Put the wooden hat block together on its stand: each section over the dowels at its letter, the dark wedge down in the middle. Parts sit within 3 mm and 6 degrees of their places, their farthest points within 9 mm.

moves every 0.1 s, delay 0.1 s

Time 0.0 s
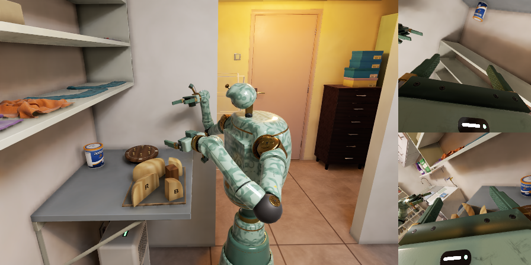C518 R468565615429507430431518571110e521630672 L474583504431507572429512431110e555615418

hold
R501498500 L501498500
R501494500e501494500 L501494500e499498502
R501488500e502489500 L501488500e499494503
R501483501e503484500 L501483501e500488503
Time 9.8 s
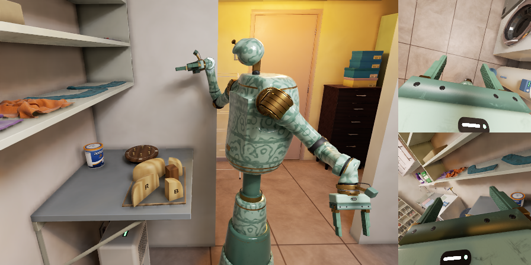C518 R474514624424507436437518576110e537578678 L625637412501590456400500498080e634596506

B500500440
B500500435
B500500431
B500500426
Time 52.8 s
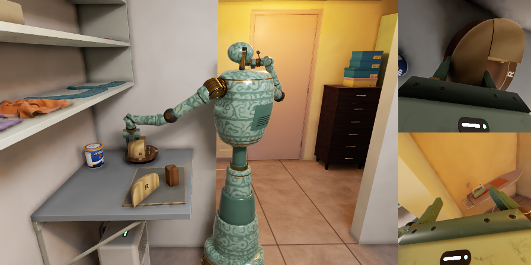C518 R584514767406507534535518592110e661578741 L382650655492594534599503515058e455587619

L501500500
L501499500
hold
L500498499
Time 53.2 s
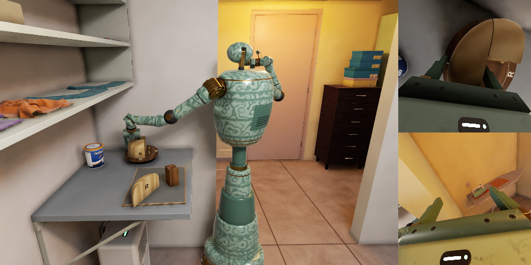C518 R584514767406507534535518592110e661578741 L383650656492594535599503514078e456589619

L500489499
L500478500
L501468499
L501463499
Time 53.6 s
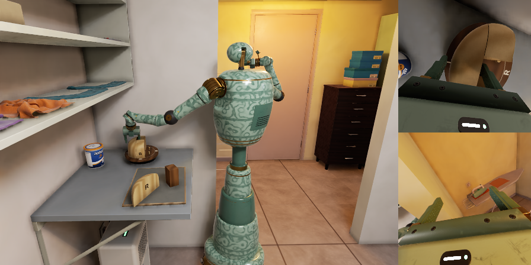C518 R583514767406507534535518592110e661578741 L382643656492594535599503515078e456589618

L498470497
L496481495500500500486
L497492496
L498500499500500500460
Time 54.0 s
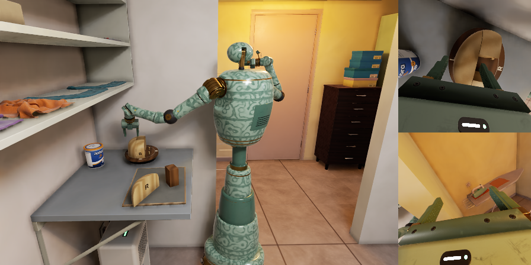C518 R584514767406507534535518592110e661578741 L381632654492594534599503515064e455588617

L500508500500500500460
L501513500500501500474
L501514501
L501513501500500500500
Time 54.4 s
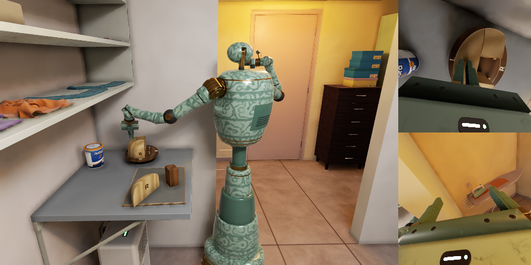C518 R584514767406507534535518592110e661578741 L381636654492594535599503514006e455587617

L502514501
L503518501
L503519501
L502519501
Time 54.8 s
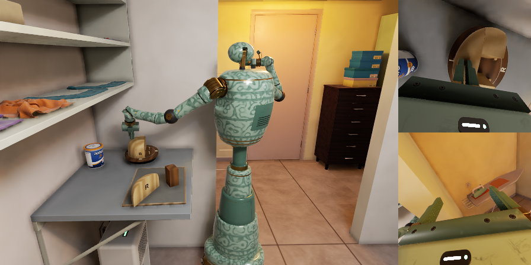C518 R585514767406506534535518592110e661578741 L382637654491593536599504514006e455588617

hold
hold
L501510500499500499494
L501502500499500500500
L499500500500500501508
